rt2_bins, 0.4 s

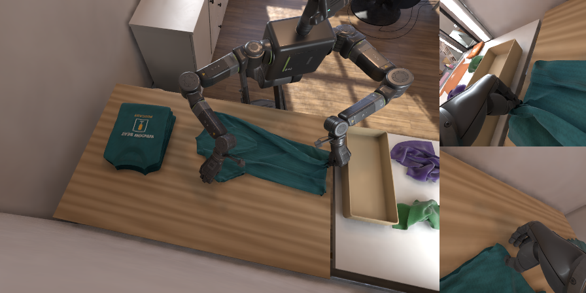R 503 -519 30, 0 0 -100, 58 -82 0, 28, tips 15 25 124, 21 68 125, 4 68 125, -12 69 122, -27 70 110. L 572 37 52, 0 0 -100, -94 -35 0, 0, tips 12 -48 123, 22 -47 125, 1 -51 127, -13 -47 122, -28 -49 110. Base. Camera 805 -544 1070, -39 8 -92, 22 97 -1

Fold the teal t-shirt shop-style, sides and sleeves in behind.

0 128 128 150 128 128 132 160 128 125 128 128 131 128 128 131 128 128 131 128 128 132 128 128 128 128 128 128 128 255 128 128 128 128 128 128 128 128 128 128 128 128 128 128 128 128 128 128
